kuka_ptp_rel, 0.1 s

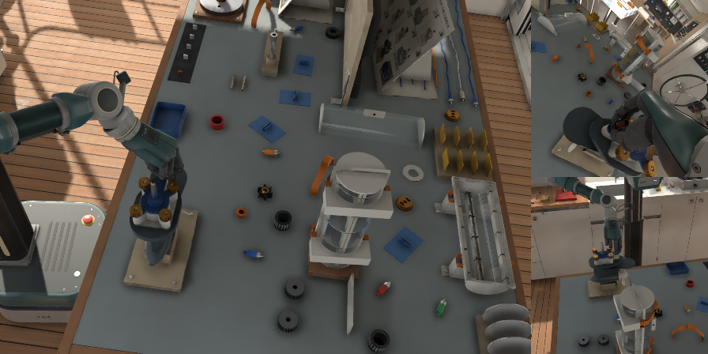R joints 105 80 -122 124 -134 56 -112, 477 -299 237, 0 -2 -100, 99 -13 0, 9, tips 15 36 124, 24 59 126, 6 59 125, -10 40 64, -21 39 58. Torso joints 831. Camera 596 -1042 1163, 9 62 -78, 100 -3 9

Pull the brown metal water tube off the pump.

PTP_REL {A1 1.01, A2 0.45, A3 0.93, A4 0.43, A5 1.72, A6 1.19, A7 -1.29}
GRIP(0.0)
SET_ring({ring_x 0.0, ring_y 0.0, ring_z -1.8})
SET_little({little_x 0.5, little_y 0.5, little_z -1.2})
